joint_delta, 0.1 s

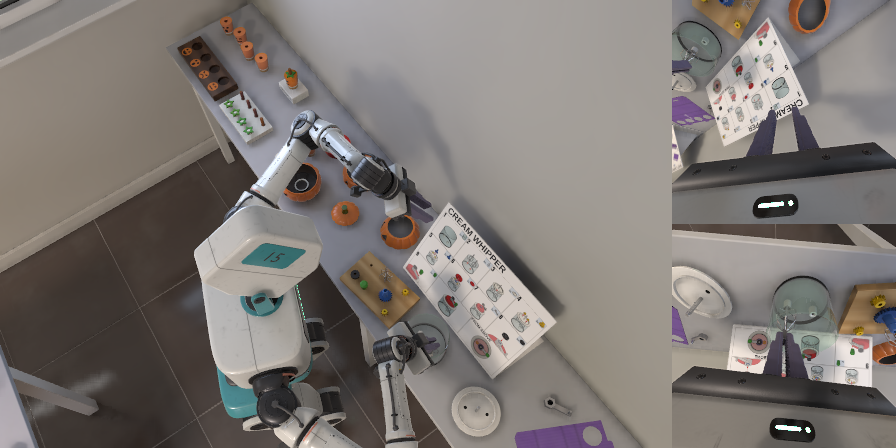R joints 90 51 -94 132 56 -74 71, 463 -134 930, 54 16 -83, -27 96 1, 6. L joints 109 41 -72 107 84 -95 54, 521 148 1161, 56 -11 -82, 19 98 1, 30. Torso joints 335. Base. Camera 227 -503 2479, 4 46 -89, 97 -24 -8

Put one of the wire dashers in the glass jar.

R500500493499495505503494 L502499501498501499499500 T499 B500500500
